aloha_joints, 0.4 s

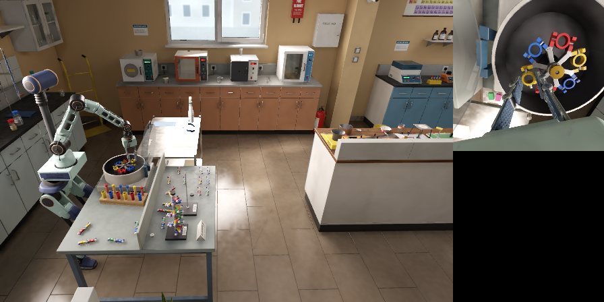R joints -4 26 16 111 -10 44 -92, 464 135 179, 1 1 -100, -89 -46 -1, 33. Torso joints 340. Base. Camera 1115 -1753 1351, 4 86 -51, 100 -4 1
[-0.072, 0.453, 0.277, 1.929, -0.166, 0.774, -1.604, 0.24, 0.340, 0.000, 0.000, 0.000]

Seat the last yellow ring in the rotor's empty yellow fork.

[-0.074, 0.465, 0.275, 1.938, -0.172, 0.754, -1.606, 0.20, 0.340, 0.000, 0.000, 0.000]
